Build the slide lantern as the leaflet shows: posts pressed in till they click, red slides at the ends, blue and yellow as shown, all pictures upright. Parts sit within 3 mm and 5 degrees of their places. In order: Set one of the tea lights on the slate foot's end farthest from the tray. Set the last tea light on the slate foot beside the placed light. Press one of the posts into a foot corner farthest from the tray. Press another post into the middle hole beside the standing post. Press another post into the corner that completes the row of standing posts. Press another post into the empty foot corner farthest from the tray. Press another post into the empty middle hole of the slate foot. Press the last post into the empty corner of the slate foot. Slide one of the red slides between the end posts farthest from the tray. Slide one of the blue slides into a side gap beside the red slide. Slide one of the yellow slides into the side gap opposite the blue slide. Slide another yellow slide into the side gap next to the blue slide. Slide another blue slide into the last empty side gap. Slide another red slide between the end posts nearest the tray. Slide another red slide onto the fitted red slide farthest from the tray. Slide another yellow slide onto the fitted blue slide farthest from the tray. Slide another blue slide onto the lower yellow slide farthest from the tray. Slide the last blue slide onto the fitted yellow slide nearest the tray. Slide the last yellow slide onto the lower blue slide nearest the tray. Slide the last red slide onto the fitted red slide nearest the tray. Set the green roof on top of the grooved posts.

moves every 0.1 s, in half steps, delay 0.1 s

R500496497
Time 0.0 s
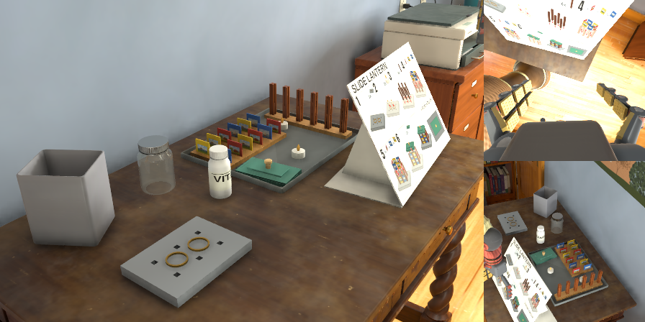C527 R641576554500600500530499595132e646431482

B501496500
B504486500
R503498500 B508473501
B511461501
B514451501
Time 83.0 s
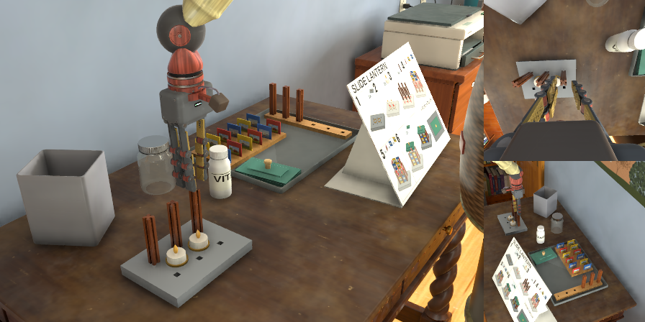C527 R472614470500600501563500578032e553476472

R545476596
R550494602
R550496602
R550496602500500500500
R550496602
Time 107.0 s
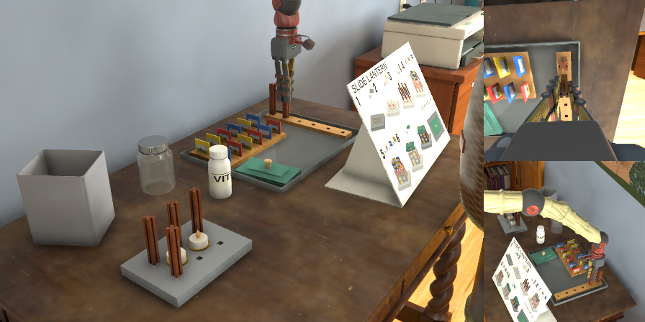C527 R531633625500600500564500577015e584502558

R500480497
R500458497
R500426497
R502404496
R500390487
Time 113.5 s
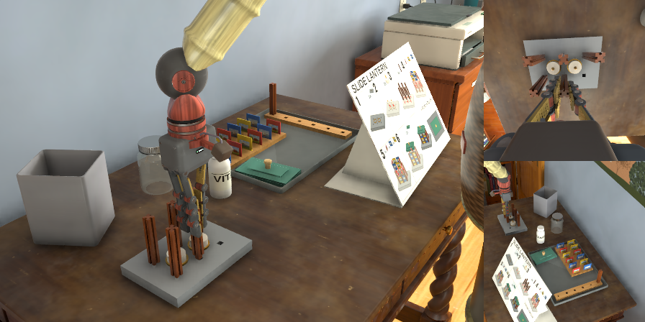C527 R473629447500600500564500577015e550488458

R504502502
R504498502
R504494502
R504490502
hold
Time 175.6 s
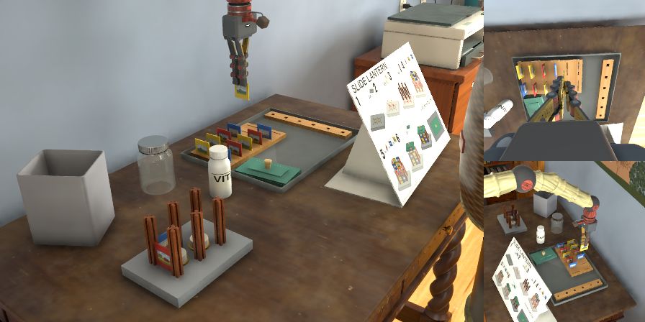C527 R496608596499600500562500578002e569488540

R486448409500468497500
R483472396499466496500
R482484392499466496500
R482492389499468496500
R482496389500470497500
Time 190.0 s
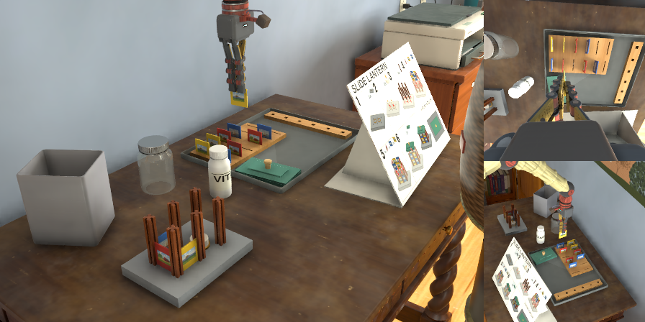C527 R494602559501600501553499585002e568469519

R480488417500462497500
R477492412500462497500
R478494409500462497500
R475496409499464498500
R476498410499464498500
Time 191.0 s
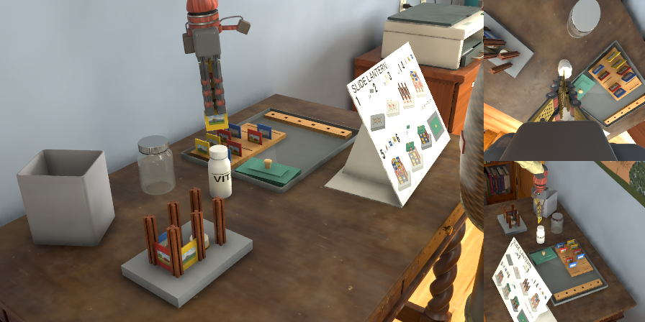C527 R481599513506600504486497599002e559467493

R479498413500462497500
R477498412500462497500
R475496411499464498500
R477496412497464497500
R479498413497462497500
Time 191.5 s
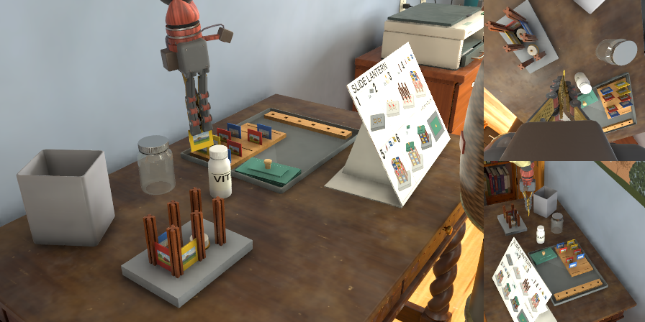C527 R473599488507600507453497588002e555469479

R476496413499462498500
R478502419500464497500
R482508426500466497500
R489526447499476498500
R494536468498488501500
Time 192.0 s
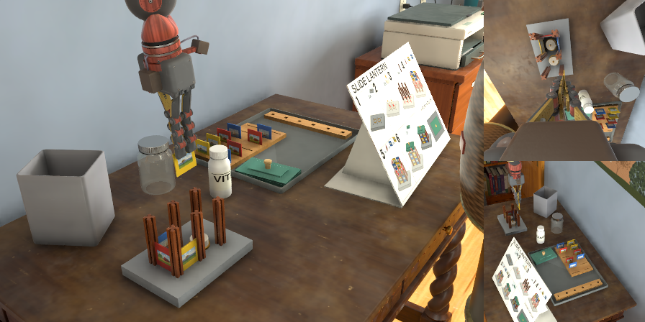C527 R467601466508599509426500567002e551476466

R501534489
R502518499
R501504502
hold
hold
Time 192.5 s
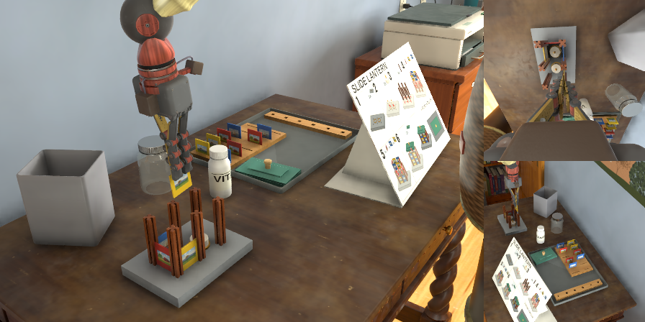C527 R466608461507599509422500563002e549481464

hold
hold
R505496503
hold
R504496505
hold
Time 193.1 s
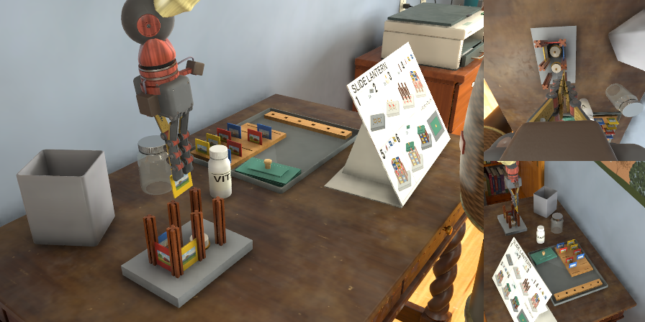C527 R466608461507599509422500563002e549481464

hold
hold
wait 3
R506502500
R506508500
R504508499
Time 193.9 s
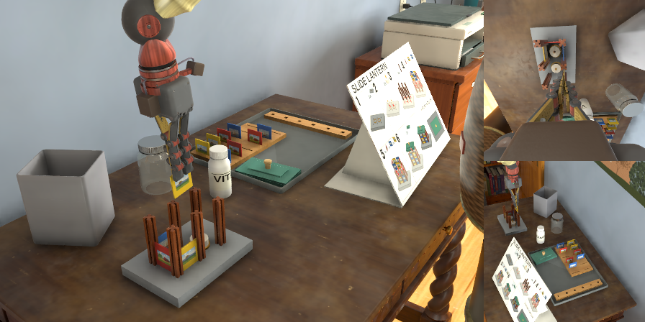C527 R466609461507599509423500563002e549482464

R502502499
R503498500495500504500
R507498505489500509500
R506500508486500512500
R508500509488500510500
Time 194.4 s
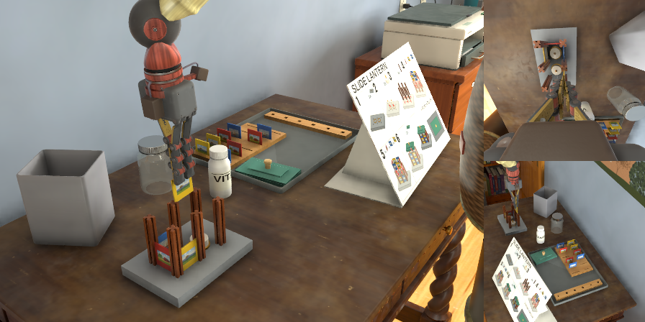C527 R467611462504600505422500563002e550481465

R505504506492500506500
R505508503
R504508502
hold
hold
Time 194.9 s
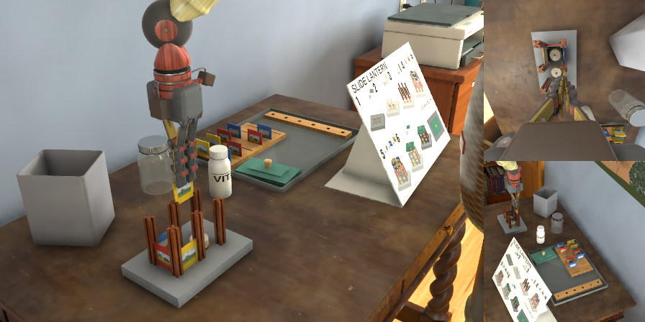C527 R467613462500600500422500563002e551479468

hold
hold
R504510502
R503524500
R503532500
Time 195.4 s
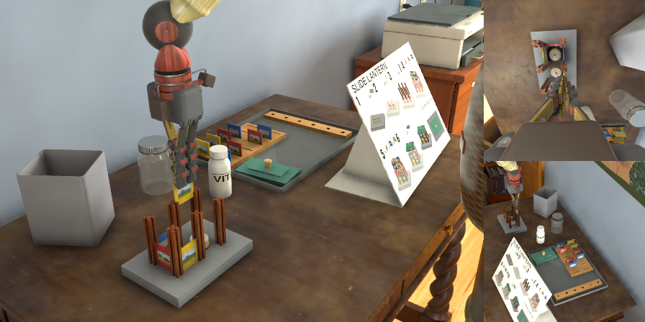C527 R467615462500600500422500563002e551480468

R501526502
R504514502
hold
hold
hold
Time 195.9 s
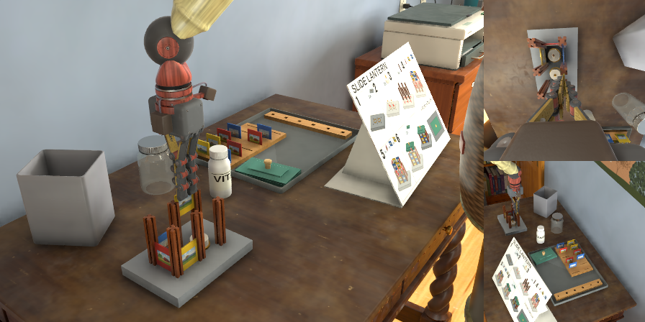C527 R467620462500600500422500563002e549484468

R503496500500500500514
hold
hold
hold
hold
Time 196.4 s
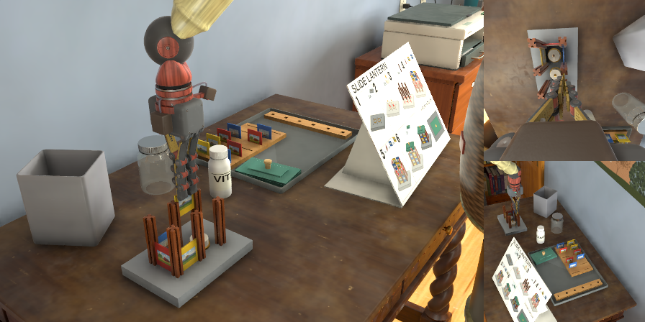C527 R467620462500600500422500563005e549484468

hold
hold
hold
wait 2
R505480506
R507464515500502500500
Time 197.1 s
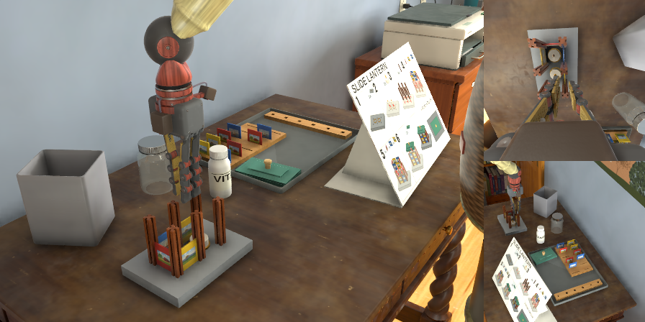C527 R467620462500600500422500563020e549484468

R515458540500512500500
R529468568500526500500
R535482591500534500500
R537492602500536500500
R540496605500538500500
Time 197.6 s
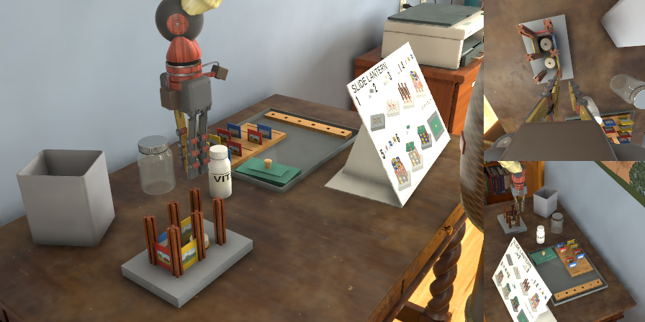C527 R472613475500600500433499575020e553475475

R540496605500538500500
R541496604502538499500
R541496604502538499500
R540496605502538499500
R541496607500538500500
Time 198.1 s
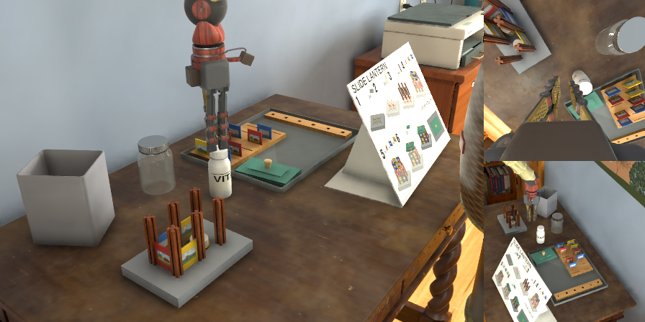C527 R482613503500600500463500593020e558471490

R541498607500538500500
R541496607502538499500
R540494605502536499500
R538496604502536499500
R538496604501538502500
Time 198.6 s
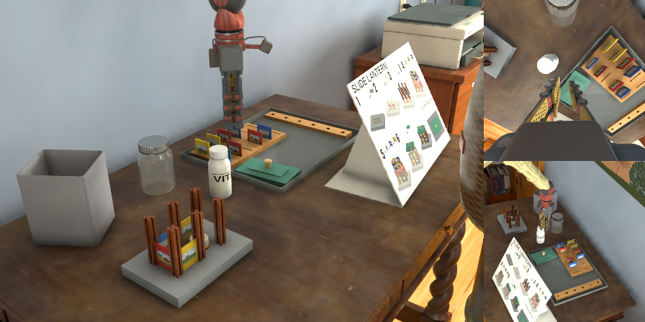C527 R492613532500600500498500600020e563470506

R540496605501538502500
R540496605502538499500
R540498605502538499500
R540500603502538499500
R539504598500538500500
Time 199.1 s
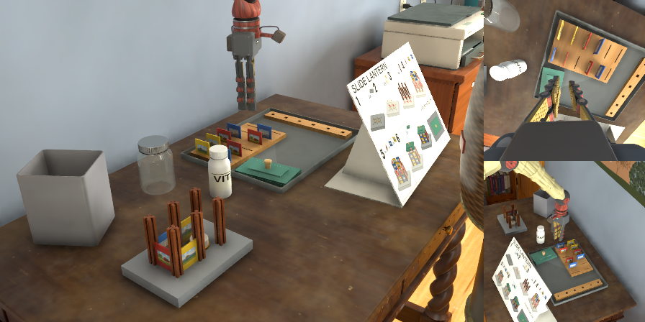C527 R502613561500600500533500595020e569472522

R534512589501538502500
R529526578503536500500
R525548563502526499500
R521568550502516499500
R514574532
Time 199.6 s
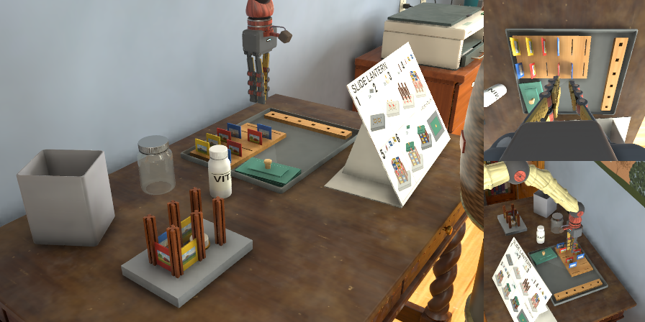C527 R510619584500600499561501579020e572480536

R507564515
R503542503
R503524497
hold
R502500496501500502500
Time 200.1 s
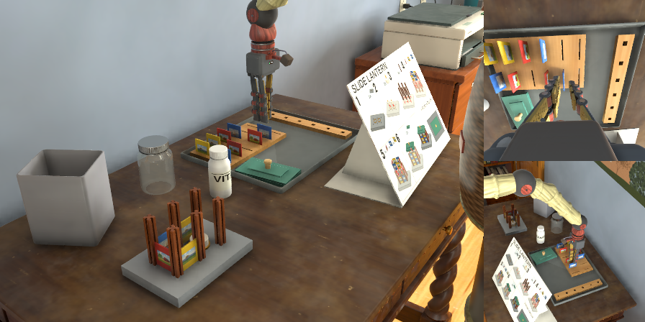C527 R512634589500600500563500577020e571492540

hold
hold
hold
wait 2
R500496494
hold
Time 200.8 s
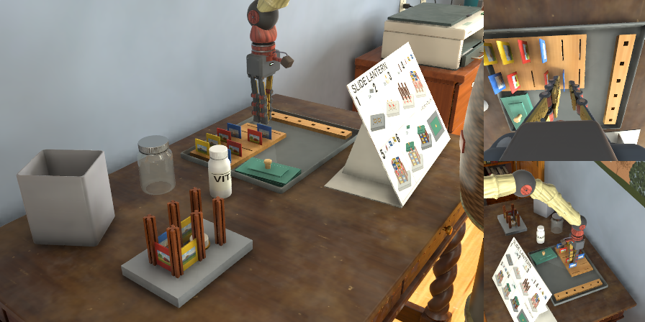C527 R512635589500600500563500577020e571493540

hold
hold
R500510497
R499524496
R500528494
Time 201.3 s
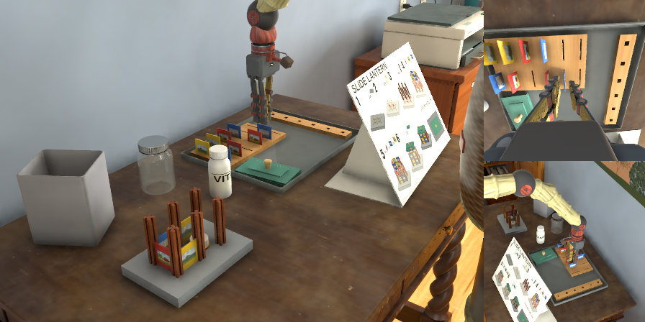C527 R511636589500600500563500577020e570493540

R500518497
R503506497
hold
hold
R502496499500500500480
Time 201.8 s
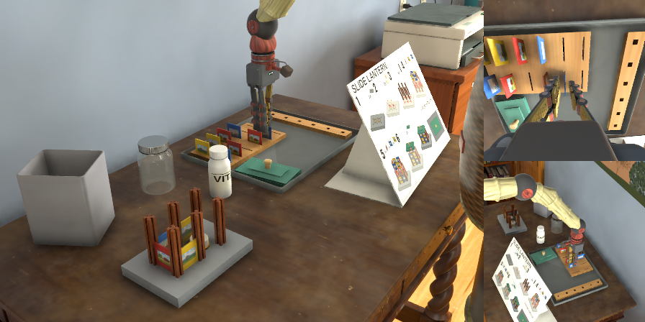C527 R511641588500600500563500577020e570497541

hold
hold
hold
hold
hold
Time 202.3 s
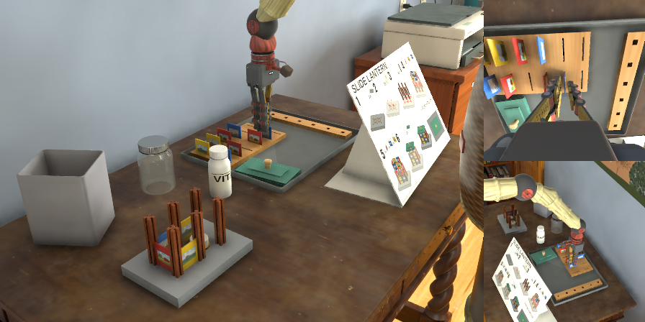C527 R511641589500600500563500577011e570498541

hold
hold
hold
hold
hold
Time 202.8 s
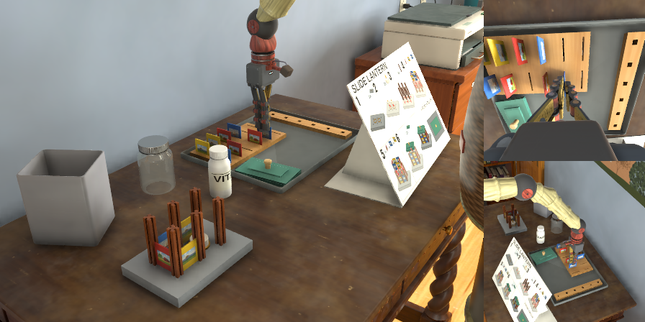C527 R511641589500600500563500577002e570498541

hold
R502480496
R502460496
R500430497
R502410496
R500394494
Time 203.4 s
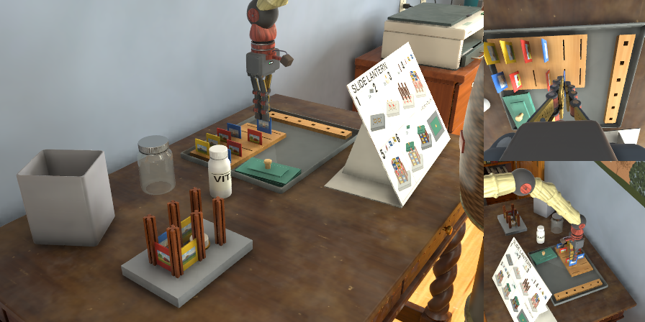C527 R511631588499600500563500578002e571491540

R500392487
R495396473
R489406457499496498500
R485426439500484497500
R483446428500472497500
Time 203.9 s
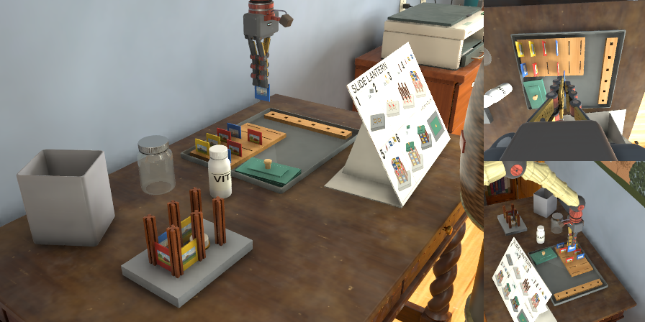C527 R510605582499600500561500579002e575471533

R482466413499464496500
R478478406499462496500
R478490400499464496500
R477494396500466497500
R476496394500466497500
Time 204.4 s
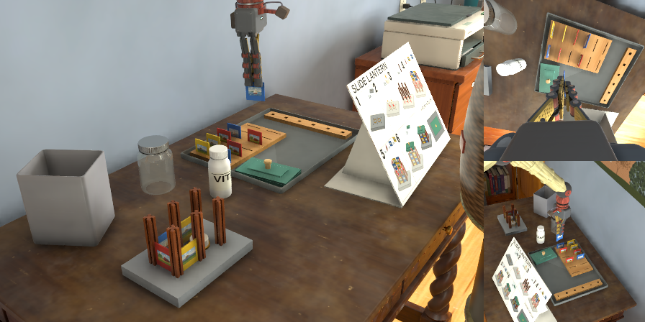C527 R504599558503600501533498594002e573462519

R476496394499466498500
R477498396499466498500
R476496397499466498500
R476496397499466496500
R477496399499466496500
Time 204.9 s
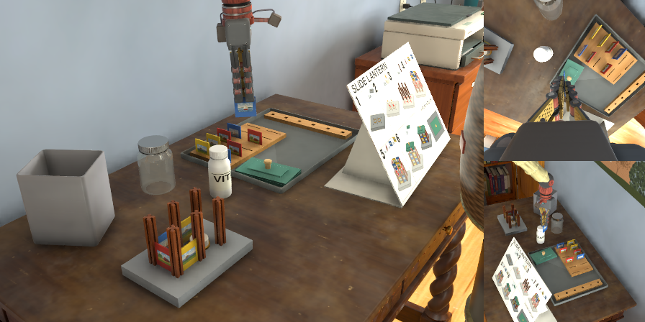C527 R497599530505600503502497600002e568460504

R477498399499466498500
R479498398499466498500
R479496398499466498500
R477496399499466498500
R475496400497466497500
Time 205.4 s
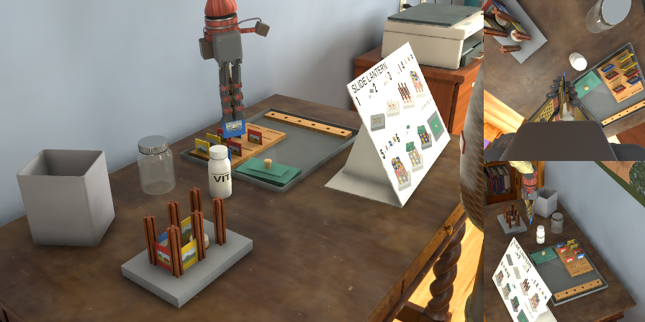C527 R490599502506600505470497595002e564460488

R475496400499466496500
R477496399500466497500
R477498399499466498500
R478496400499466498500
R478498400499466498500
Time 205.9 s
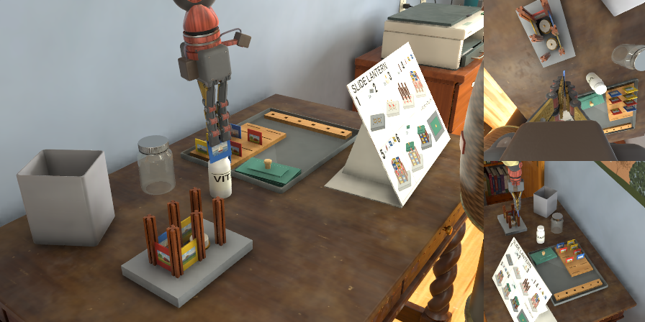C527 R483599474508599508442498581002e560463473

R479502405499466498500
R480510415499468498500
R486526441499478498500
R494538465499490498500
R500532487
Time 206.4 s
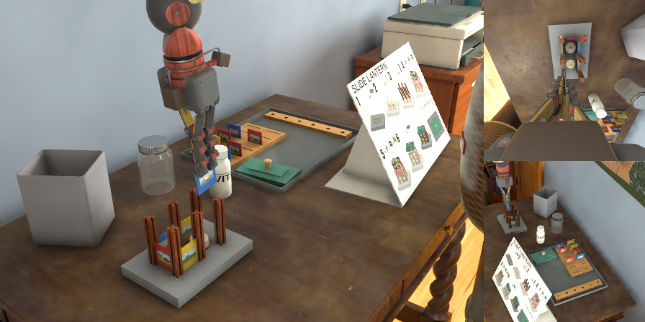C527 R478604452508599510423500563002e556470460

R502518499
R503504500
hold
hold
hold
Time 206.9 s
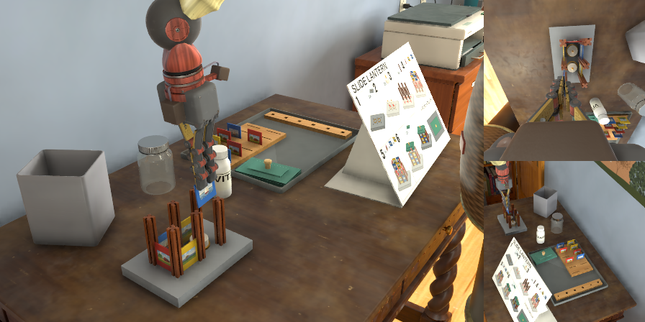C527 R478608451508599510423500563002e555474458

hold
R503496503
hold
hold
R504496502
R505496506
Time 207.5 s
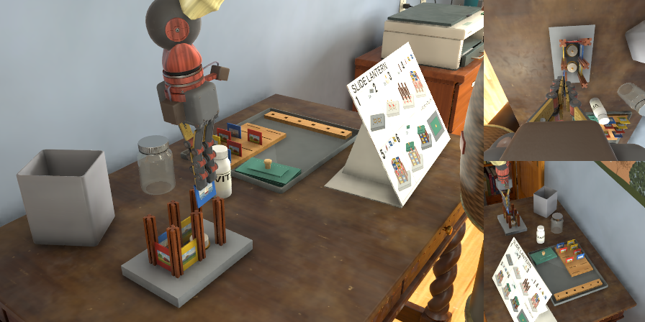C527 R477608451508599510423500563002e555474458

hold
hold
hold
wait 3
R503500500
R502504499
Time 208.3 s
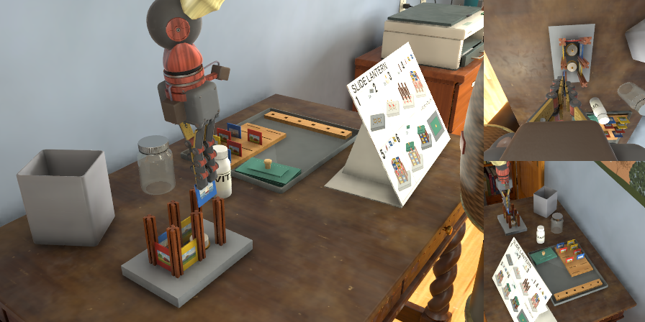C527 R478608452508599510423500563002e555474459

R502506499
R503506500
R503504500
R502500499498500501500
R503498500494500505500
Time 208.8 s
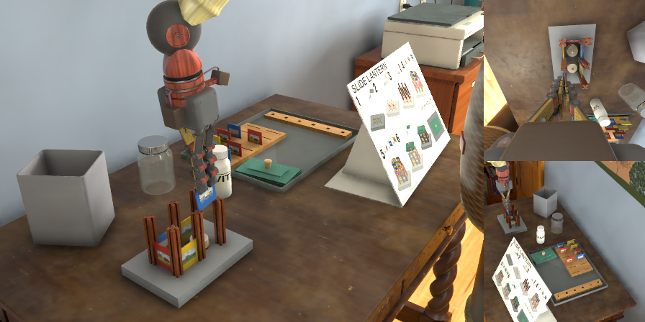C527 R477610451508599510423500563002e554476458

R507498505489500509500
R508500506486500512500
R508502509488500510500
R505506506
R505508503
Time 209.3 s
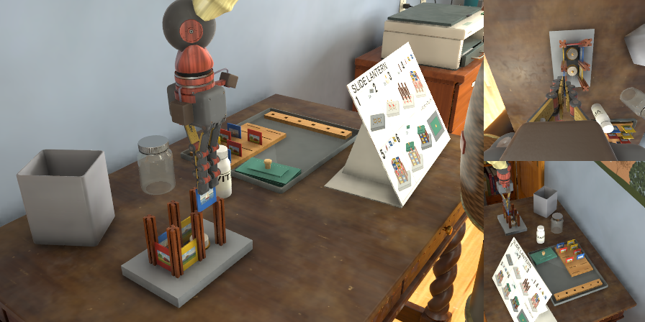C527 R478611452501600501423500563002e556472462

R504504502
hold
R504496502498500501500
hold
hold
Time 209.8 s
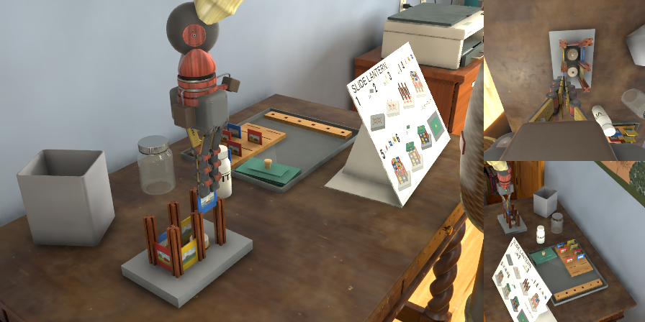C527 R478613453500600500422500563002e556472462

R504510502
R503524500
R503532500
R503528503
R503514503
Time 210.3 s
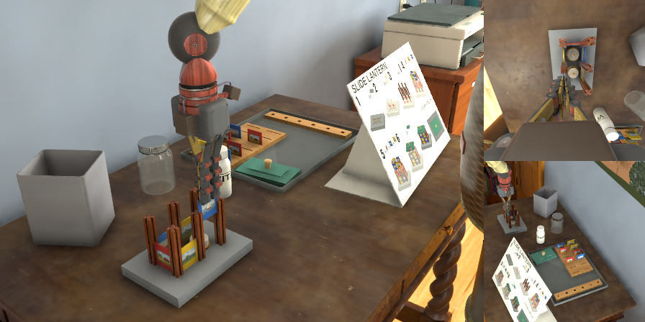C527 R479618453500600500422500563002e555476462

R504502502
hold
hold
R504496502500500500514
hold
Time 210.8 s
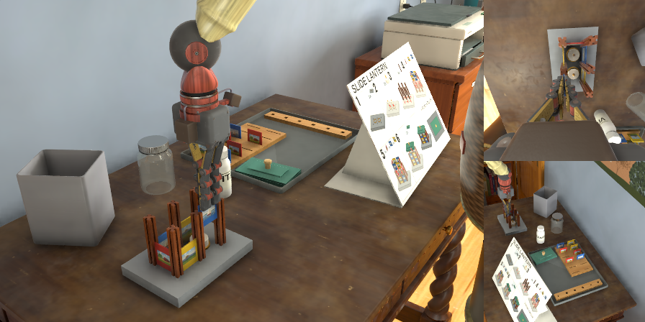C527 R479620453500600500422500563002e554477462

hold
hold
hold
hold
hold
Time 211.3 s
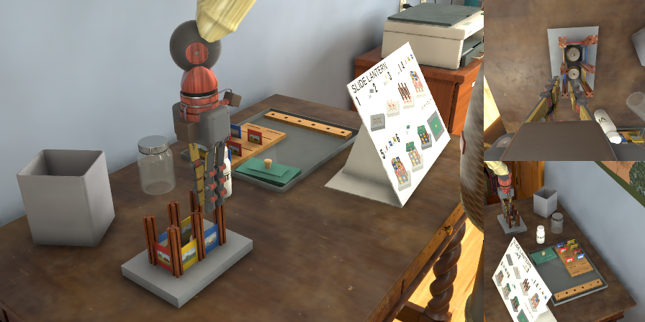C527 R479620453500600500422500563020e554477462

hold
hold
R503480503
R505464512500502500500
R510458539500512500500
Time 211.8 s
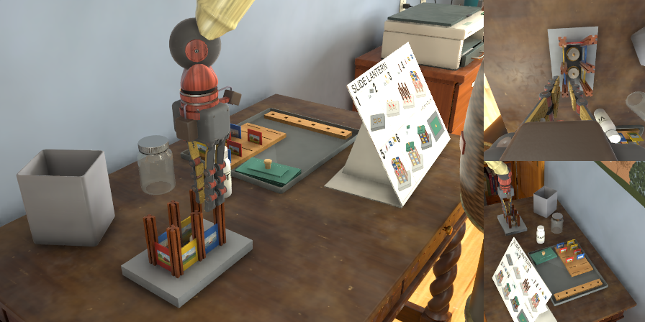C527 R479618453500600500423500563020e554476462

R517466567500524500500
R521480590500532500500
R523490604500538500500
R524496608500538500500
R523496607500538500500
